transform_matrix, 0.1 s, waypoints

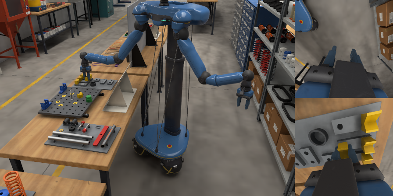R 426 -618 60, 0 0 -100, 58 -82 0, 28. L 38 745 148, 0 1 -100, 0 100 1, 47. Base. Camera 1526 1353 1028, -61 -63 -48, -72 70 -2
right matrix: 0.816 0.579 0.004 0.426 0.579 -0.816 0.000 -0.618 0.003 0.002 -1.000 0.060; gripper: 0.028
left matrix: -1.000 0.004 -0.003 0.038 0.004 1.000 0.014 0.745 0.003 0.014 -1.000 0.148; gripper: 0.047
base: 0.000 0.000 0.000

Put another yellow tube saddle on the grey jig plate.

right matrix: 0.821 0.571 0.003 0.432 0.571 -0.821 0.000 -0.625 0.003 0.002 -1.000 0.105; gripper: 0.017
left matrix: -1.000 0.004 -0.002 0.037 0.004 1.000 0.002 0.746 0.002 0.002 -1.000 0.147
